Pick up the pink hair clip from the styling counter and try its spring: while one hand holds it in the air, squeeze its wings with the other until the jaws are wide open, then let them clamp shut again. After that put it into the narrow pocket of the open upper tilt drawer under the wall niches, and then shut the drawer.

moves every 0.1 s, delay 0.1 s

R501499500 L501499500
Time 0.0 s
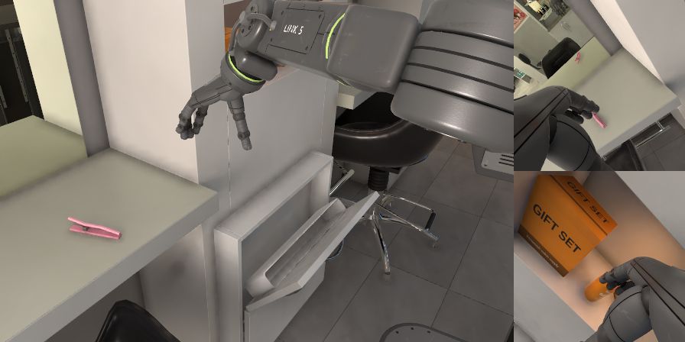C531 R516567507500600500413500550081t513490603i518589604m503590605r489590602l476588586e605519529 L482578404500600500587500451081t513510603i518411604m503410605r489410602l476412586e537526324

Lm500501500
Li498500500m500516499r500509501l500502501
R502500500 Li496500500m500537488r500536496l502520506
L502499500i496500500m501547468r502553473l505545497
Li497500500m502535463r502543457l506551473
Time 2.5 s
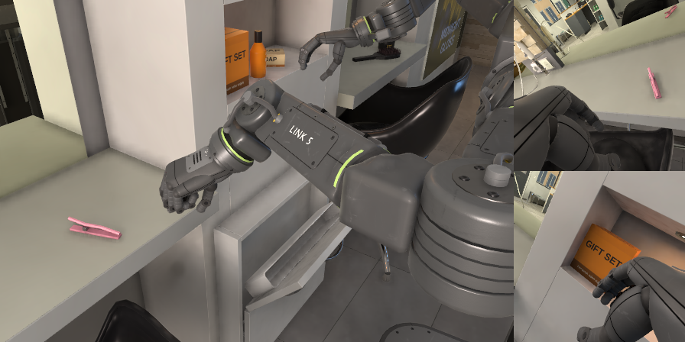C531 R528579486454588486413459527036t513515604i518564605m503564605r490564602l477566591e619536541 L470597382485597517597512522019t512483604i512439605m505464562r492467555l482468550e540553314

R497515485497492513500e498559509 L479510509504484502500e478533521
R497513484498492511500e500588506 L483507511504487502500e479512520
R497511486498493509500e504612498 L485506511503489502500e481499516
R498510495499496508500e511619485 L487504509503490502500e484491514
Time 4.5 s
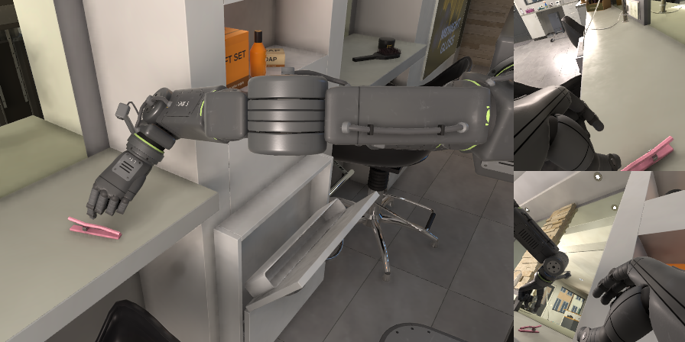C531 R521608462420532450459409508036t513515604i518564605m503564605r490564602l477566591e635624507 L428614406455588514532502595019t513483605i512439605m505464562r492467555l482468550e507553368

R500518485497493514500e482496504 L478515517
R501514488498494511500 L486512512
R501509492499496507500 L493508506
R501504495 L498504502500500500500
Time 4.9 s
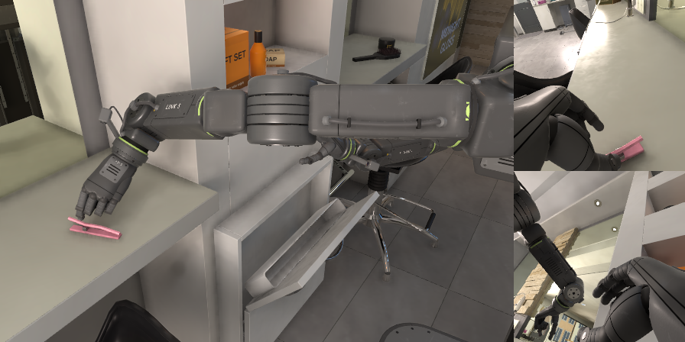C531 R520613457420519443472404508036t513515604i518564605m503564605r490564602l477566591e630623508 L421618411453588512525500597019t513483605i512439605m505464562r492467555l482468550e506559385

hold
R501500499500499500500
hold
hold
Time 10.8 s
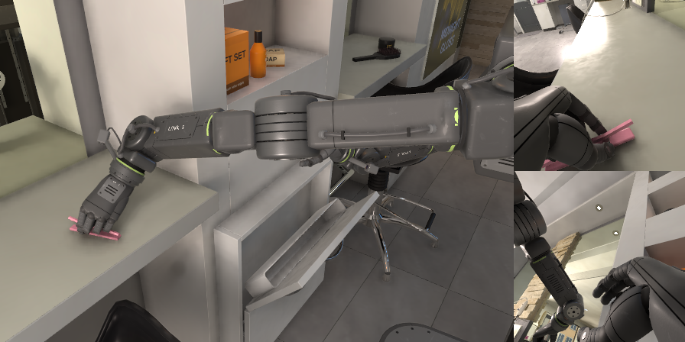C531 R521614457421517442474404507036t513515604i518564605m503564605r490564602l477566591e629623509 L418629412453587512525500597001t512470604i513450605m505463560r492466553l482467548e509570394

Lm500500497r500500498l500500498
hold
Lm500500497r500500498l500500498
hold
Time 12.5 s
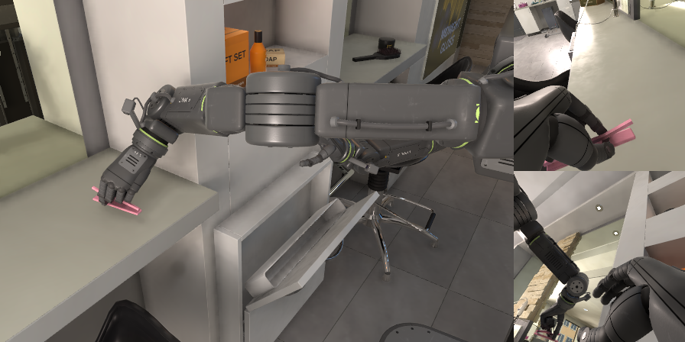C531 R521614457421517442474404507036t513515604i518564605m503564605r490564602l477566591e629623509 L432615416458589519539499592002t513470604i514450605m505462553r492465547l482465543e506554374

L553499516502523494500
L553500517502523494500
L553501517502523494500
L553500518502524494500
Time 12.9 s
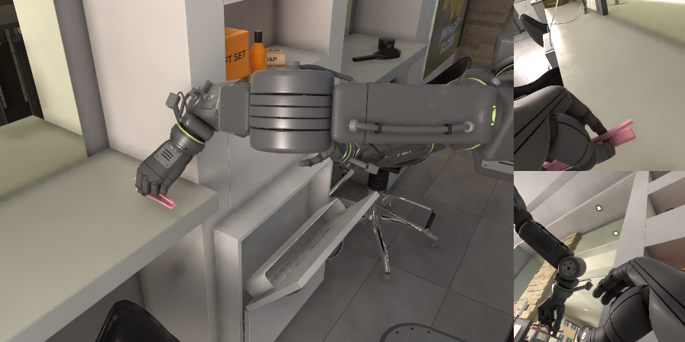C531 R521614457421517442474404507036t513515604i518564605m503564605r490564602l477566591e629623509 L449614422469590530561494579002t513470604i514450605m505462553r492465547l482465542e508550363

L553500517502524494500e506496480
L552500517502524494500e505496485
L552501517502523494500e504498488
L552501518502523494500e503499490
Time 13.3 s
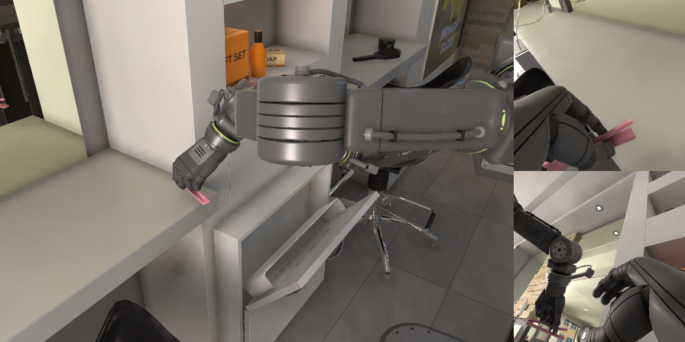C531 R521614457421517442474404507036t513515604i518564605m503564605r490564602l477566591e629623509 L466615428484591539579488560002t513470604i514450605m505462553r492465547l482465542e510549356

L552501518502523494500e503498490
L552501518502524494500
L552501518502524494500
L552500518502523494500
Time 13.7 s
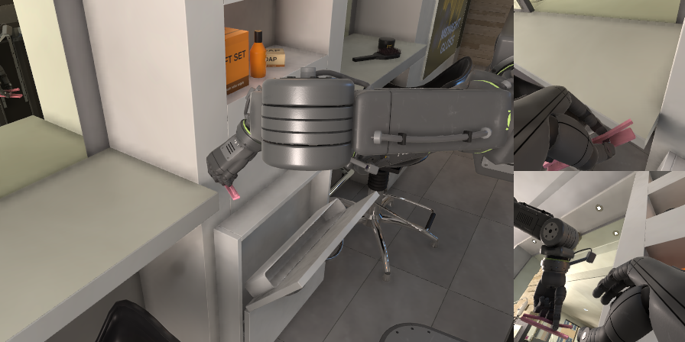C531 R521614457421517442474404507036t513515604i518564605m503564605r490564602l477566591e629623509 L484615434500591542591482538002t513470604i514450605m505462553r492465547l482465542e511548352

L553500518502522495500
L552501518502520495500t503489496r499499500e498498507
L544501515502514497500
L533501511501508498500
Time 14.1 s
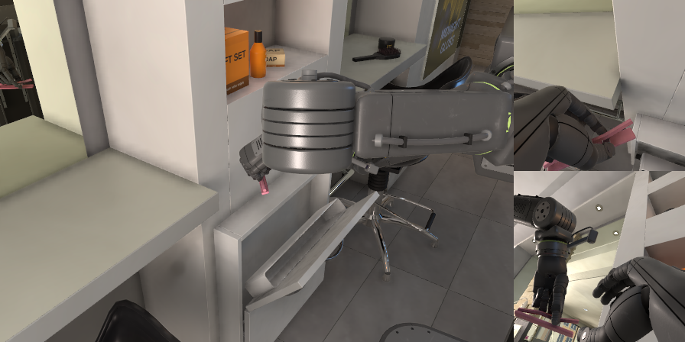C531 R521614457421517442474404507036t513515604i518564605m503564605r490564602l477566591e629623509 L501615440516589542596477514002t513470604i514450605m505462553r492464547l482465542e511549352

L520500507
hold
L504499501500501499500
Lt500490497i501511496
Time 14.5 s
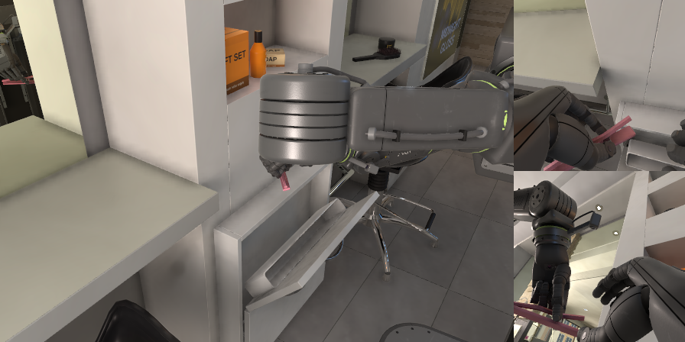C531 R521614457421517442474404507036t513515604i518564605m503564605r490564602l477566591e629623509 L510616443520589542597475507001t514470604i514450605m505462553r491464547l482465542e510548355

hold
hold
R498499498
R494500496501499499500
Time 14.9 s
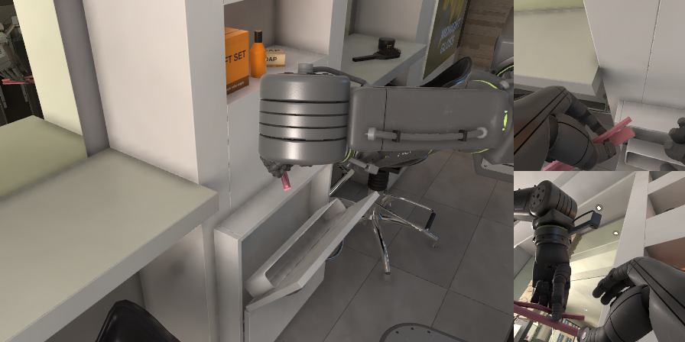C531 R521614457421517442474404507036t513515604i518564605m503564605r490564602l477566591e629623509 L510616443521588542596474506002t514470604i513450605m505462553r491464547l482465542e510548355

R488500492503498497500
R482501489504497496500e476491506
R479502487504497496500
R479503485504497496500
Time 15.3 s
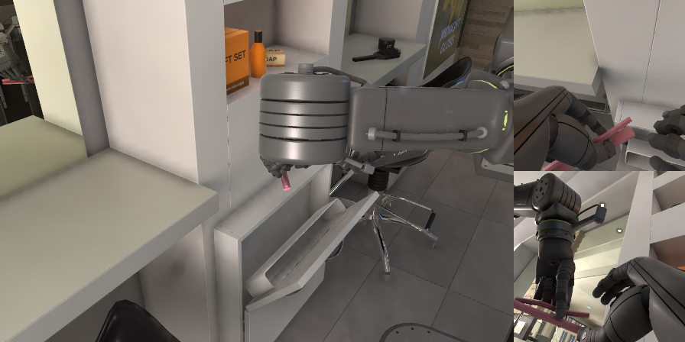C531 R517614454422520441471404505036t513515604i518564605m503564605r490564602l477566591e625622509 L510616443521588542596474506002t514470604i513450605m505462553r491464547l482465542e510548355

R483504487
R488503490
hold
hold
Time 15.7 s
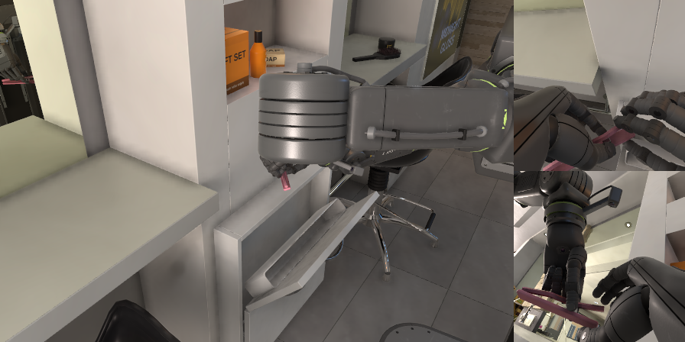C531 R511616450425525439468405501036t513515604i518564605m503564605r490564602l477566591e617621508 L510616443521588542596474506002t514470604i513450605m505462553r491464547l482465542e510548355

hold
hold
Rt500502500i500497500m500498500r500497500l500496500
R502500499500500501500t500505500i500495500m500496500r500495500l500494500
Rm500496500r500495500l500494500
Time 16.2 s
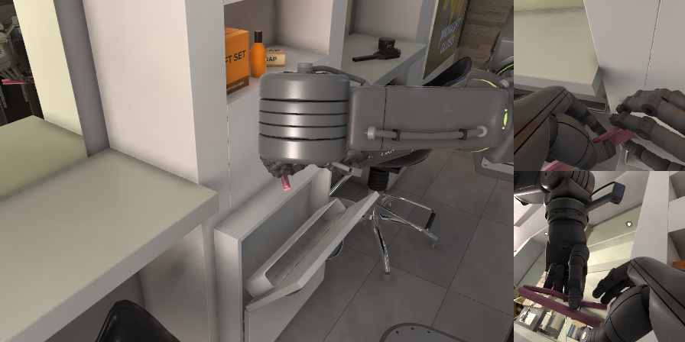C531 R510616450425525439468405501034t513516604i518562605m503563605r490563602l477564591e616621508 L510616443521588542596474506002t514470604i513450605m505462553r491464547l482465542e510548355

Rt500504500i500495500m500496500r500495500l500495500
Rt500503500i500495500m500496500r500495500l500495500
Rt500503500i500495500m500496500r500495500l500495500
Rt500503500i500495500m500496500r500495500l500495500
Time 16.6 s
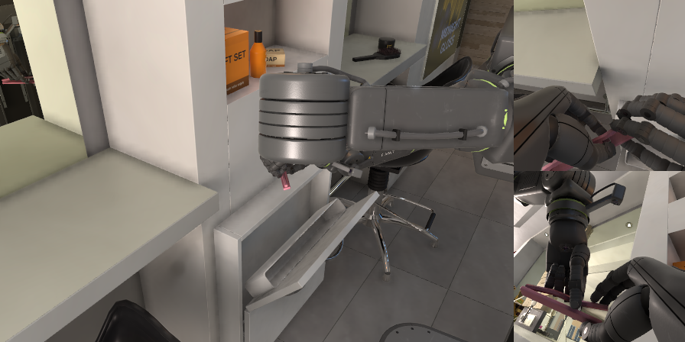C531 R510616449424525439469405501024t513521604i518556605m503558605r490556602l477557591e616621508 L510616443521588542596474506002t514470604i513450605m505462553r491464547l482465542e510548355

Rt500499500i500497500m500496500r500494500l500495500 Lt500489497i502511496
Rt500505499i500497499m500499500r500496500l500498500
Rt501518495i500491497m500497499l500499500
R501500500t503530488i499486494m500494497
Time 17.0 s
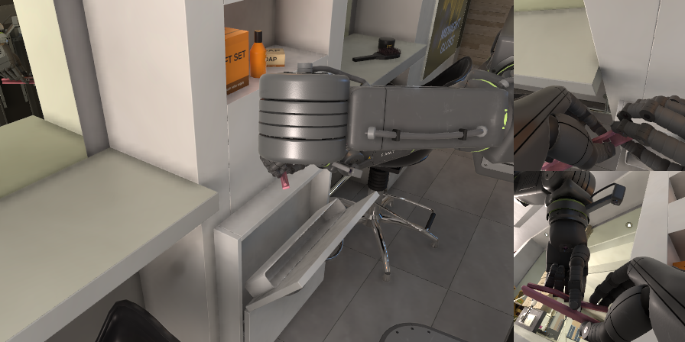C531 R510616449424525439469405501020t513521604i518554605m503555605r490550602l477552591e616621508 L510616443521588542596474506002t513470605i513450605m505462553r491464547l482465542e510548355

Rt504530487i499483494m500493497
Ri499481492m500493497r500499500l500499500
Rt504519492i499482493m500493498r500498500l500498500 Lt500491497i501510497
Rt503513496i498485495m501495499l500498500 Lt500495498i501506498
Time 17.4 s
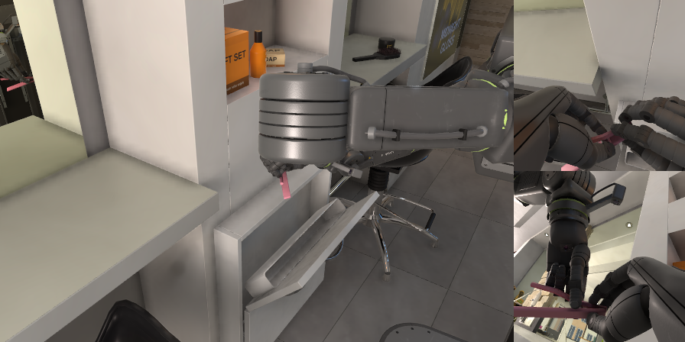C531 R510616449424525439469405501008t512532602i519551605m503552604r490550602l477551591e616621508 L510616443521588542596474506001t513470604i513450605m505462553r491464547l482465542e510548355

Rt504513495 Lt500497499i501505498m500500501r500500501l501500501
Rt504515494 Li501506498m500501502r500501502l501500502
Rm500496498 Lt500496499i501507498
Rt502508498i500493498m500498499
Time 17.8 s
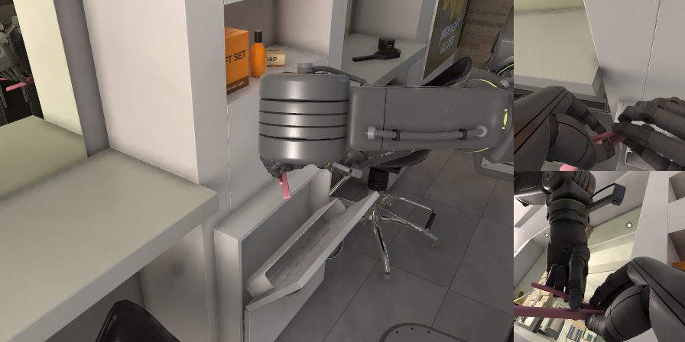C531 R510616449424525439469405501009t512530603i517551605m504552605r490548602l477550591e616621508 L510616443521588542596474506002t513470604i513449605m505463554r491465548l482465544e510548355

Rt500499500i500499500m499500500
Ri500501500m500501500r500501500l500501500
Rt500499500i500501500m500502500r500502500l500502500 Lt501495498i501508497
Rt500500499i500501499m501502499r500503500l500503500
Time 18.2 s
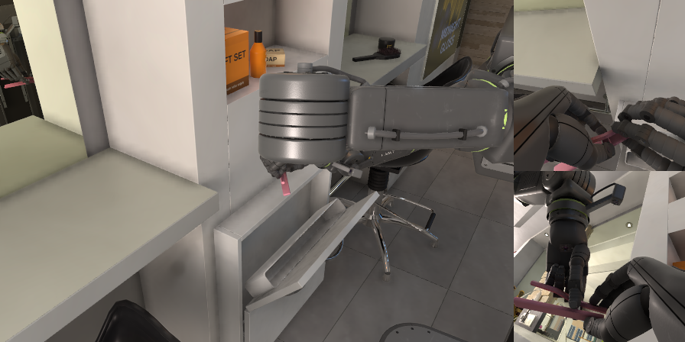C531 R510616449424525439469405501015t512526604i517554606m503554605r490549602l477550591e616621508 L510616443521588542596474506002t512470604i513449605m505463555r491465549l482465544e510548355

Rt500500499i500501499m500502499r500504500l500504500
Rt500493500i500508499m500508500r500511500l500509501
Rt500489501i500511500m500511500l500511501
Rt501488501i500511500m500510500r500509500l500510500
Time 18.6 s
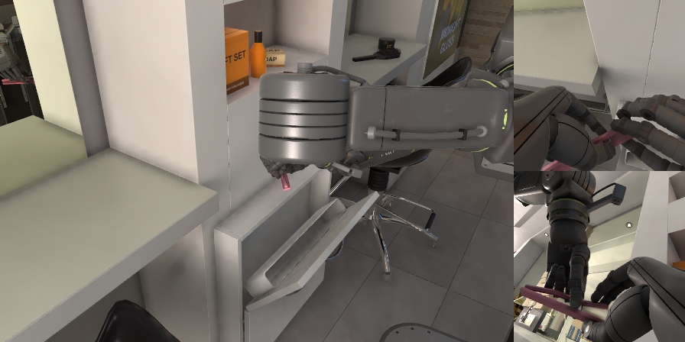C531 R510616449424525439469405501026t512521604i517559605m503560605r490557602l476558592e616621508 L510616443521588542596474506002t513471604i513450605m505463555r491465549l482465544e510548355

Rt501495500i500504500m500503500r500506500l500506499
Rt500499500i500499500m500498500
hold
R502499501t500501500
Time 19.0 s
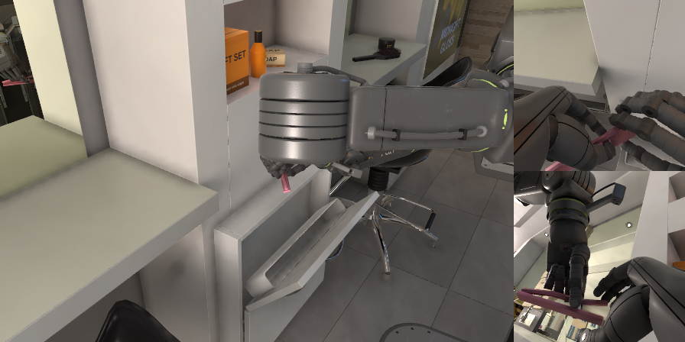C531 R510616449424525439469405501039t513514604i517565605m503565605r490564602l476566592e616621508 L510616443521588542596474506002t513471604i513450605m505463555r491465549l482465544e510548355

R504498502
R509497506
R514495510
R521493517 L502501501500501501500
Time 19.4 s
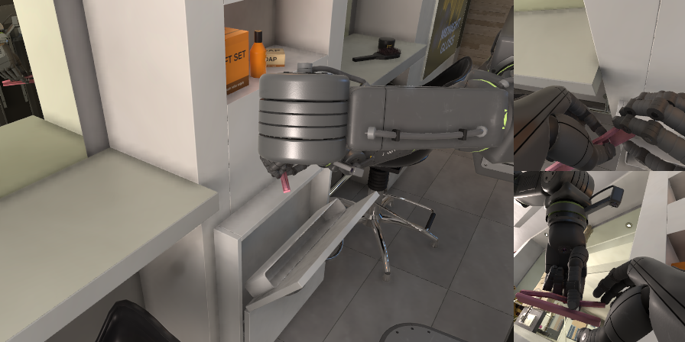C531 R512616450424525439469405501037t512514604i517564605m503564605r490564602l476566591e617621508 L510616443521588542596474506002t513471604i513450605m505463555r491465549l482465544e510548355

R527491523 L503503502500503502500
R532490531 L505508504499507503500
R535489538 L508514506499512504500
R536489544 L511520508498517505500
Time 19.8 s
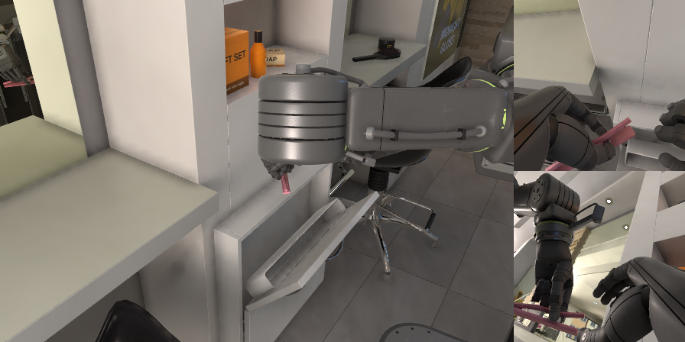C531 R520613458424525440468405501037t513514604i517564605m503564605r490564602l476566591e625619514 L510617443521589540597476502002t513471604i513450605m505463555r491465549l482465544e510549356

R535490548 L512523509498520506500
R534490548 L512524510498521507500
R533490547 L512524510498521507500
R529491541 L512525510499521507500e496509514
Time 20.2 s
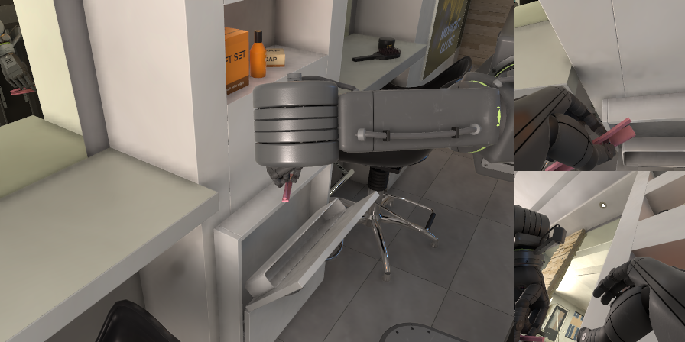C531 R532610474424525440468405501037t513514604i517564605m503564605r490564602l476566591e638610525 L514625446523592533597483481002t513471604i513450605m505463555r491465549l482465544e508552359

R522494532 L512525510499522507500t500492498m500499499r500500499l500500499
R514496520 L511525510499522507500
R507498510 L511526510498522507500t500491498i501508498r500499499
L511526510498521507500t501490497i502510497m500500499r500499499
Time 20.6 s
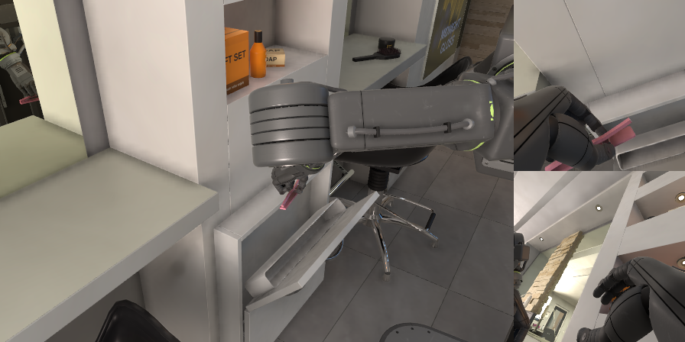C531 R539608484424525440469405501037t513514604i517564605m503564605r490564602l476566591e646601531 L518634450523594525590490457002t512471604i513450605m505462554r491465548l482465544e507555364

L511526510498521507500t501489496i502511496
L510525510498521507500e499518513
L510526509498521507500r500500499e500520513
L509526509498521507500
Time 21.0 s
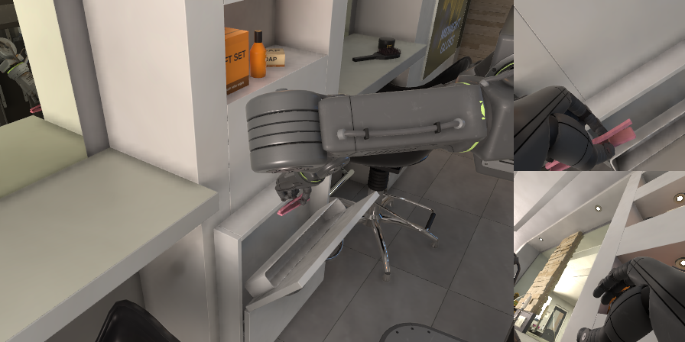C531 R539608485424525439469405501037t513514604i517564605m503564605r490564602l476566591e646600531 L521643453521596517577495437002t512471604i514450605m505462553r491464548l482465543e506560369

L509526510499521507500
L508526510499522507500
L508526510499522507500e501515515
L507526510498522507500e502517515
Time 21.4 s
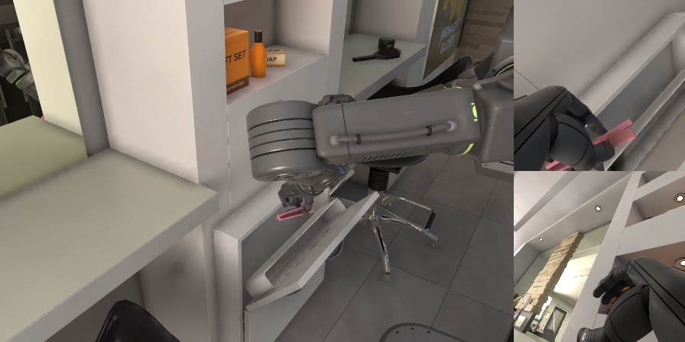C531 R539608485424525439469405501037t513514604i517564605m503564605r490564602l476566591e646601531 L523652456516598511560499420002t512471604i514451605m505462553r491464547l482465543e506566374

L507526510498521507500e502515517
L507526510498521507500
L506527509498521507500
L506527510498521507500t502489497
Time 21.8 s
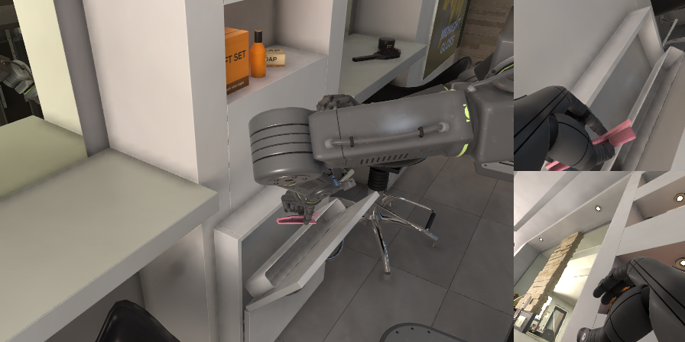C531 R539608485424525439469405501037t513514604i517564605m503564605r490564602l476566591e646601532 L525661460510599505538501408002t512471604i514451605m505462553r491464547l482465543e507571380

L505527510498521507500
L504529510499520507500
L503533511499519506500
L502534511499515505500
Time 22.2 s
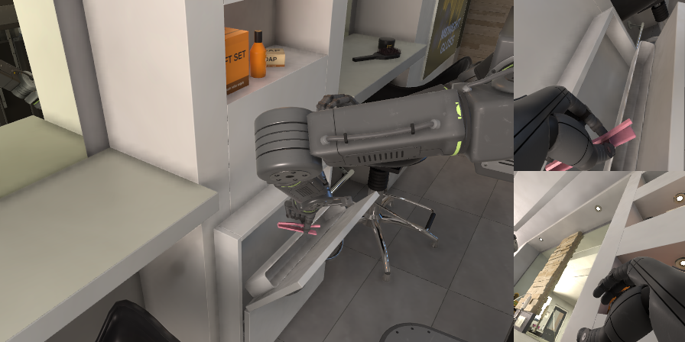C531 R539608485424525439469405501037t513514604i517564605m503564605r490564602l476566591e646601532 L526670463503600501515501401002t513471604i514451605m505462553r491464547l482465543e508574388

L501530510
L501521507
R501499499
hold
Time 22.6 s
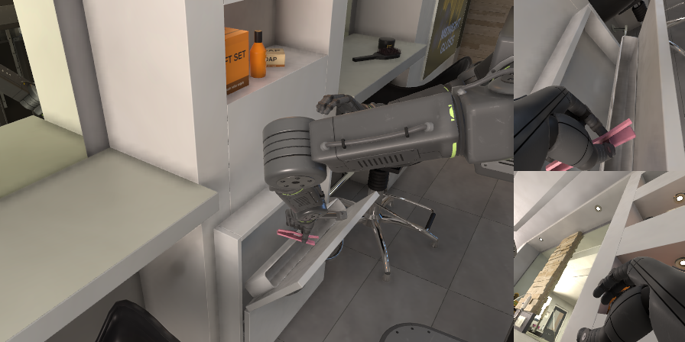C531 R539608485424525439469405501037t513514604i517564605m503564605r490564602l476566591e647601532 L527680466500600500505500400002t513471604i514451605m505462553r491464547l482465543e512581394

hold
hold
Lt502488496i501510497
hold
R500500498 L499500499
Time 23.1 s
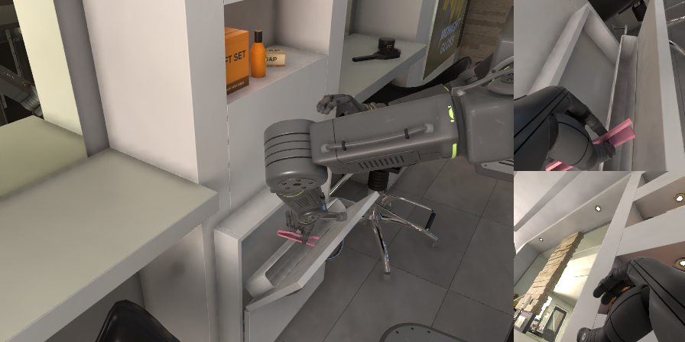C531 R539608485424525439469405501037t513514604i517564605m503564605r490564602l476566591e647601532 L527680467500600500505500400002t513471604i514450605m505462553r491464547l482465543e512582395

hold
hold
R501500499
hold
hold
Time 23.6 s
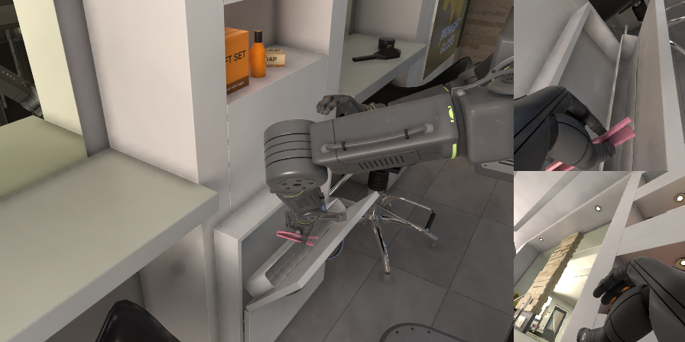C531 R539608485424525439469405501037t513514604i517564605m503564605r490564602l476566591e646601531 L526680467500600500505500400001t513470604i513450605m505462553r491464547l482465543e512582395

L502502498
L504506497
L508512494
L511517493
L508523494e508519500
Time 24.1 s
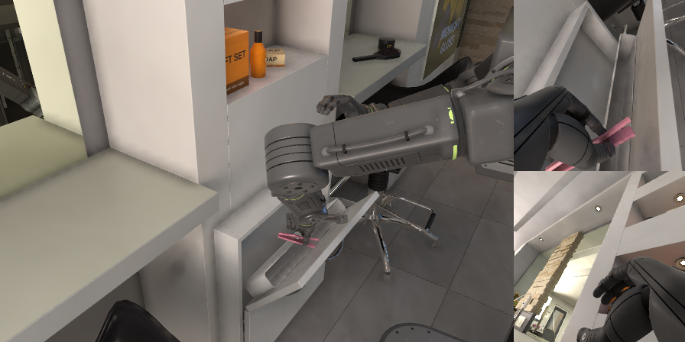C531 R539608485424525439469405501037t513514604i517564605m503564605r490564602l476566591e647601531 L527682466500600500505500400001t513470604i513450605m505462553r491464547l482465543e513584394

L502526498e511521505
L496527503e512520509
L490525508e513520512
L486523510
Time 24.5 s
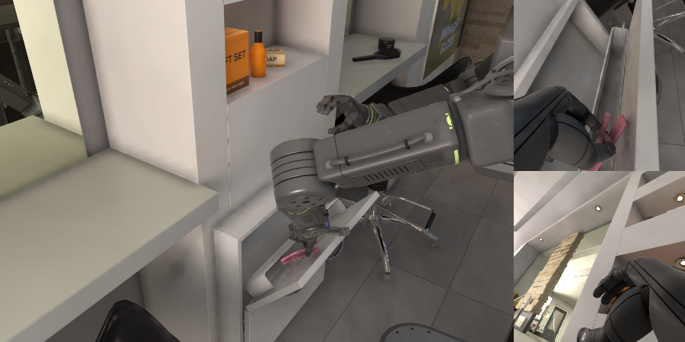C531 R539608485424525439469405501037t513514604i517564605m503564605r490564602l476566591e647601531 L529690465500600500505500400001t514470604i513450605m505462553r491464547l482465543e516590394

L485521510
L487519509t500490497i502512496
L489515507
L492511505
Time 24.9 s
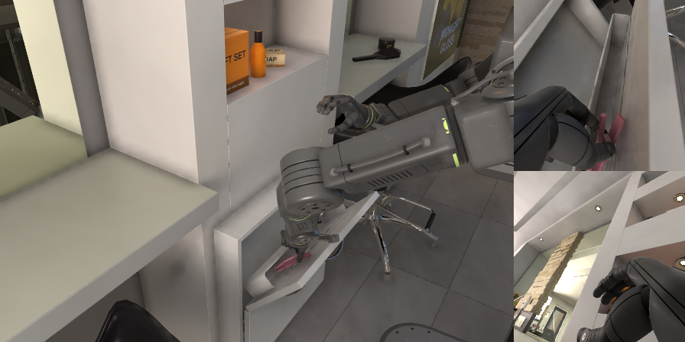C531 R539608485424525439469405501037t513514604i517564605m503564605r490564602l476566591e647601531 L524698469500600500505500400001t514470604i513450605m505462553r491464547l482465543e520596399

L495507503t500491497i502510496l500499499
Lt500495499i501506498
Lt500497499i501503499r500500501l500500501
Lt500499500i500501500r500500501l500501501
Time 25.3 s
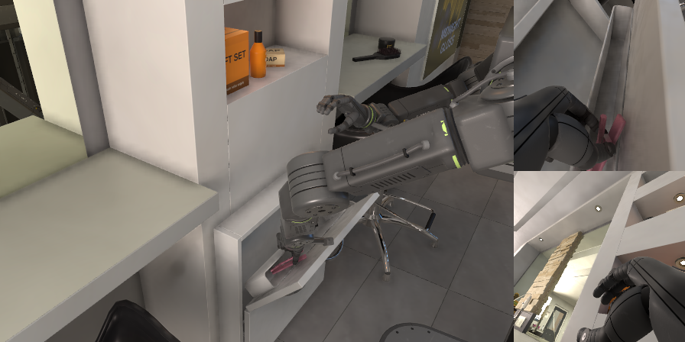C531 R539608485424525439469405501037t513514604i517564605m503564605r490564602l476566591e647601531 L522701470500600500505500400002t514470604i513450605m505462553r491464547l481465542e522599401

Lt500500499i499500500r500501500
Lt500501500i499499500r500500499
Lt500502500i500499500
Lt500502500i500498500
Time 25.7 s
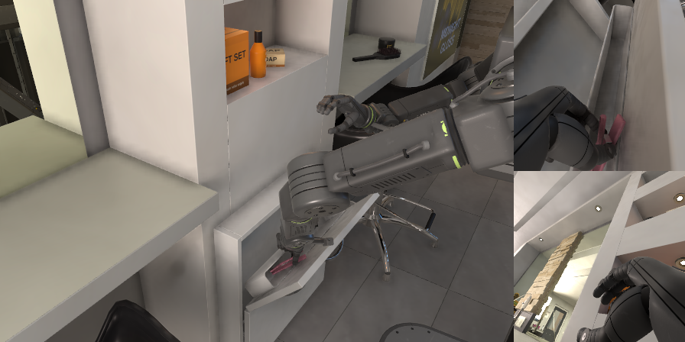C531 R539608485424525439469405501037t513514604i517564605m503564605r490564602l476566591e647601531 L522701470500600500505500400004t514472604i513448606m505462553r491465547l481465543e523599401

Lt500505500i500496500m500500501r500500501l501500501
Lm500501504r500502503l501501502
Lm500501503r500502505l501502503
Lt500501500m500501506r500501503l500501504
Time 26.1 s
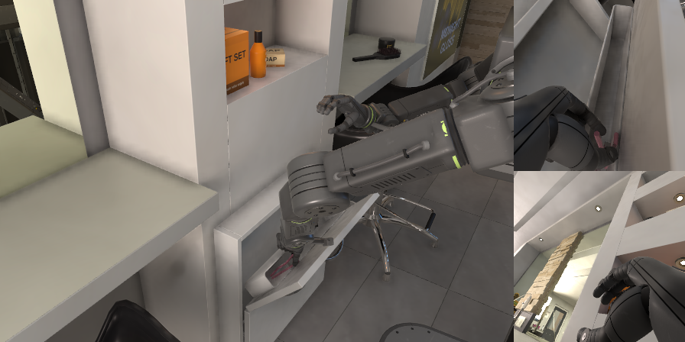C531 R539608485424525439469405501037t513514604i517564605m503564605r490564602l476566591e647601531 L522701470500600500505500400010t513476605i513445605m505463554r492465548l482466544e522599401

Lr500500502
Lt499501500m500500504r500500502l500500503
hold
Lm500500502r500500502
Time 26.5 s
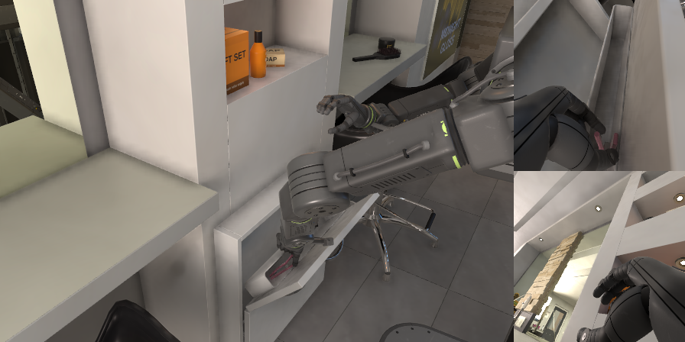C531 R539608485424525439469405501037t513514604i517564605m503564605r490564602l476566591e647601531 L522701470500600500505500400011t513478605i513444606m505464561r492466553l482467549e522599401

Lr500500502
Lm500499501
hold
L502496498r500500501
L505491496
L511480492
L517467487
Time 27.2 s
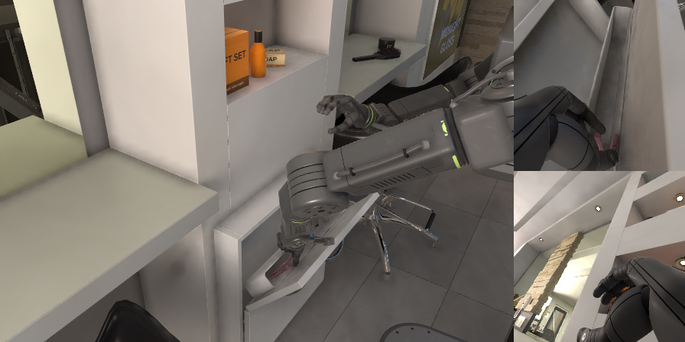C531 R539608485424525439469405501037t513514604i517564605m503564605r490564602l476566591e647601531 L522700470500600500505500400012t513478605i513444606m505463562r492466555l482467550e522598400

L523459483500495500500
L526457481500488500500
L528459481500482499500
L529462480500479499500e491490477
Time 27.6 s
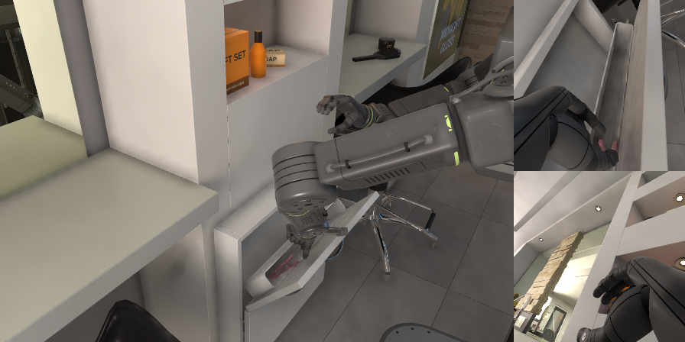C531 R539608485424524439469405501037t513514604i517564605m503564605r490564602l476566591e647601531 L528689465499600500510500401012t513478605i513444606m505463562r492466555l482467550e515590393

L530468479500477499500
L533477476500477500500
L536487474500477500500
L537496472500477500500e513526486
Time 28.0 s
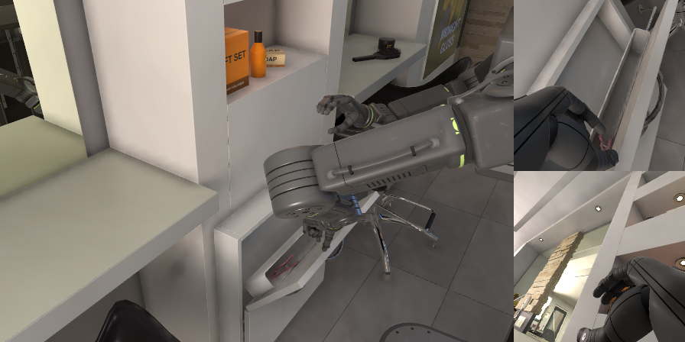C531 R539608485424524439469405501037t513514604i517564605m503564605r490564602l476566591e647601531 L538678459500600500534500406012t513478605i513444606m505463562r492466555l482467550e513589385

L535508473500476500500e518532491
L530520476500476500500e523536496
L522533483500479500500e526538500
L512544491500484500500e526535504
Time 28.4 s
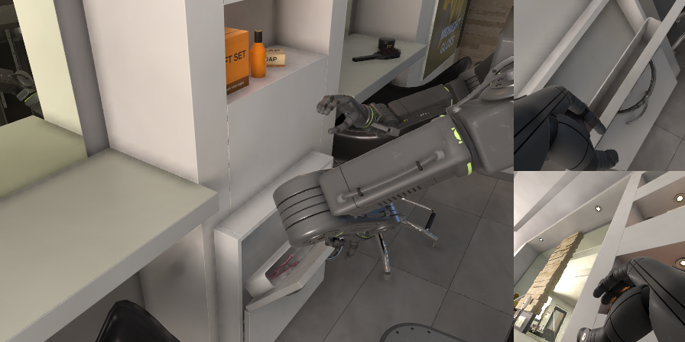C531 R539608485424525439469405501037t513514604i517564605m503564605r490564602l476566591e646601531 L550679450500600500558500419012t513478605i513444606m505463562r492466555l482467550e518599381

L504546497500489500500e524528507
L500538500
L499525501
hold
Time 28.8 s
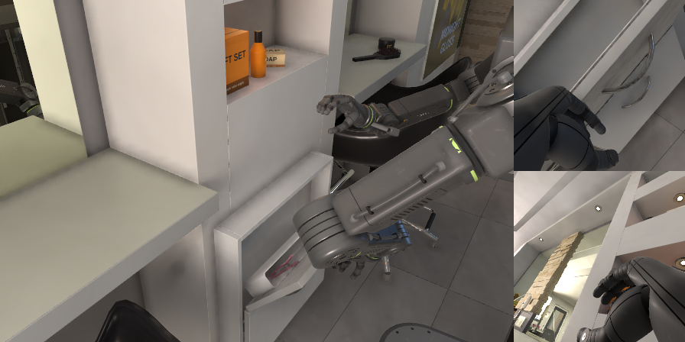C531 R539608485424525439469405501037t513514604i517564605m503564605r490564602l476566591e646601531 L552693448500600500570500428012t513478605i513444606m505463562r492466556l482467550e526609383

L498503502
L496498503
L494495505
L492493506
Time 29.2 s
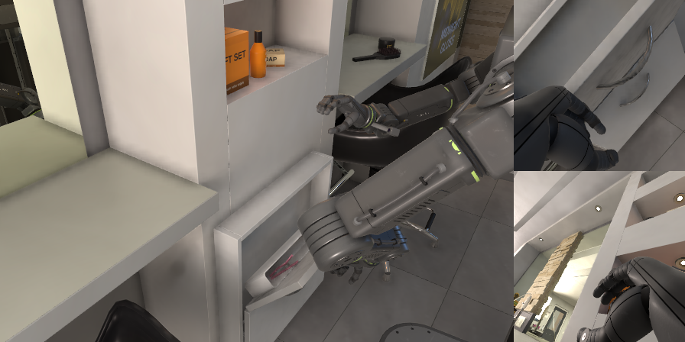C531 R539608485424525439469405501037t513514604i517564605m503564605r490564602l476566591e646601531 L552696449500600500570500429012t513478605i513444606m505463562r492466556l482467550e528610384

L489491508
L486489510
L482485513e489487507
L476481517m500500501
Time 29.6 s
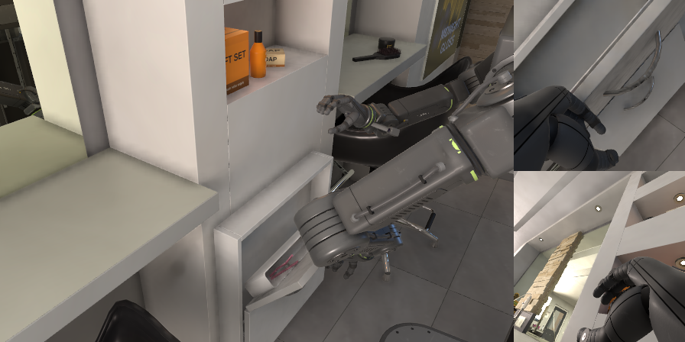C531 R539608485424525439469405501037t513514604i517564605m503564605r490564602l476566591e646601531 L548694451500600500570500429012t513478605i513444606m505464561r492466556l482467550e526608384

L472479520
L468479522
L466481524i499498500m500499502e487480511
L465483524e488481513
